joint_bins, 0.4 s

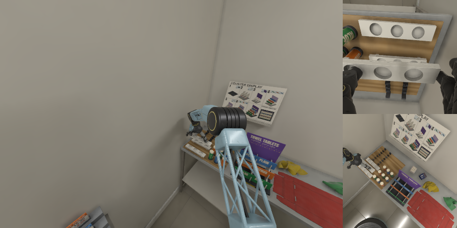R joints -9 48 4 73 -24 49 -31, 930 108 157, 25 -21 -94, 55 83 -3, 142, tips 0 -85 176, 30 101 174, 0 80 179, -30 98 175. Torso joints 493. Base. Camera 31 218 854, 88 14 -46, 16 -99 0

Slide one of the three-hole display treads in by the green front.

144 92 126 192 126 95 122 213 128 128 128 128 126 129 128 128 128 128 127 129 128 128 128 128
